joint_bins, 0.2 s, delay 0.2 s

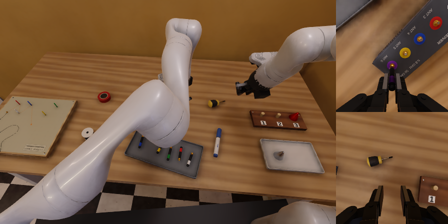R joints -13 6 -14 118 3 30 -2, 500 -330 192, 45 0 -89, 1 -100 0, 27. L joints 63 62 66 54 -54 89 -139, 541 -81 102, 0 0 -100, 82 57 0, 9. Camera 50 -4 670, 61 -4 -79, -7 -100 0

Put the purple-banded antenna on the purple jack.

128 128 128 128 128 128 128 82 128 128 128 129 128 128 128 18
